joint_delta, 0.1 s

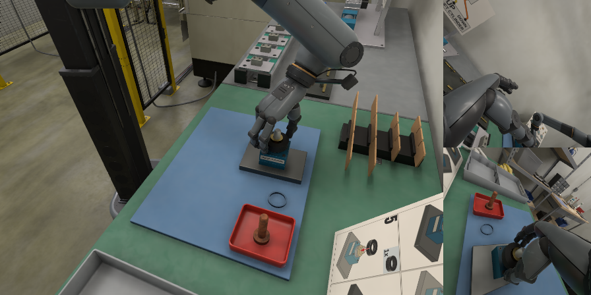R joints 87 56 -125 65 -69 85 -20, 511 -375 949, 1 0 -100, -81 -58 -1, 63, tips 16 7 124, 27 86 125, 6 86 125, -13 40 66. L joints -29 64 -11 120 5 38 137, 424 214 1154, 4 -99 17, -100 -4 0, 96, tips 17 13 122, 29 -106 124, 6 -107 125, -18 -107 121. Torso joints 779. Base. Camera 445 -858 1379, -9 72 -69, 99 10 -3

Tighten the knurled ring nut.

R534532505623331441393499t500500500i500500500m500500500r500500500 L499500500501500499500500 B500500500
